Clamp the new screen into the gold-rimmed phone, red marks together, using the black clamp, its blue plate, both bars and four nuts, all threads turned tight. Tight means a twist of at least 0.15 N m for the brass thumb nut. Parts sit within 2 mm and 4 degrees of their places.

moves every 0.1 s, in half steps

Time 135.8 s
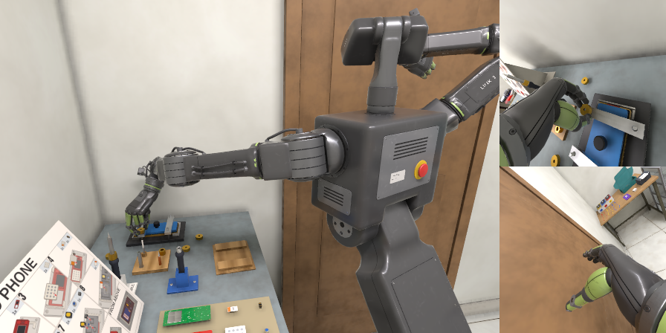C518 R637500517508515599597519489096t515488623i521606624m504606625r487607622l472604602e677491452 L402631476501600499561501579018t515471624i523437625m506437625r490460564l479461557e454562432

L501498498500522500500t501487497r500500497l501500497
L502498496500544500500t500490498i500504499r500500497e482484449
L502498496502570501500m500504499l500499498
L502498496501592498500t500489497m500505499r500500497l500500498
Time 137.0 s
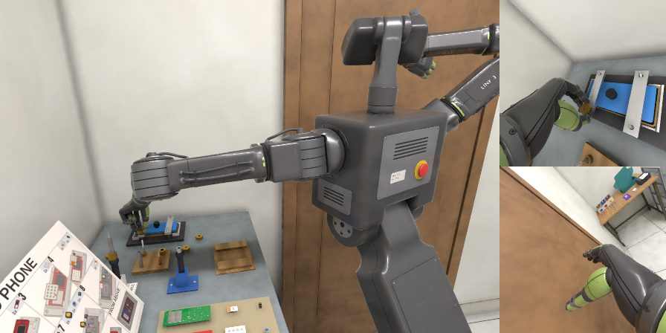C518 R637500517508515599597519489096t515488623i521606624m504606625r487607622l472604602e677491452 L402630475500600499580500440018t517470624i524437625m506437625r490459557l478459551e449555395

hold
hold
L499498497t499490498i499505499m500505498
L499494497t500497499i500502499m500502499
L501480498t500501500i500499500m500499500r500501500
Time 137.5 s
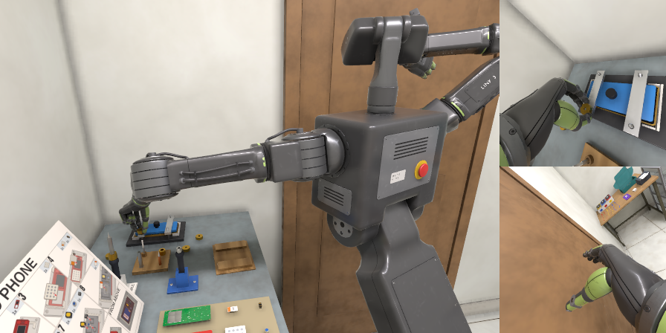C518 R637500517508515599597519489096t515488623i521606624m504606625r487607622l472604602e677491452 L402630475499600500580500440019t517470624i524436625m507437625r490457556l478459551e449555394

L504464497t500503500i500497500m500497500
L520458494t500505500i500496500m500496500
L543466489500498500500t499505500i500495500m500494500r500501504l500500502
L568478481500496500500t499506500i499495500m500494500l500501503
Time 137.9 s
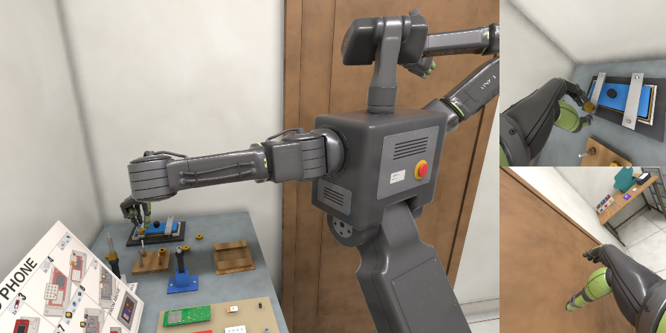C518 R636499517508515599597519489096t515488623i521606624m504606625r487607622l472604602e677491452 L405624474499600499580500440026t516474624i525432625m507433625r490458556l478459551e449552389

L591488474500496500500r500502504l501502506
L602500471500494500500r500501505
L600506470500492500500i500499500l500500503
L598512471500492500500r500499503l500500502
